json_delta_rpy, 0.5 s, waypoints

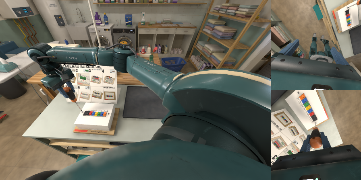R 573 -60 268, 1 1 -100, -41 91 1, 32. L 341 161 462, 0 1 -100, 0 -100 -1, 109. Base. Head -45 44. Camera 87 -58 625, 51 -51 -70, -71 -71 0

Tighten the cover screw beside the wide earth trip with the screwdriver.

{"right": {"position": {"x": -1.0, "y": -3.6, "z": -10.6}, "rotation": {"roll": -0.1, "pitch": 0.6, "yaw": -42.9}, "grip": 0.00}}
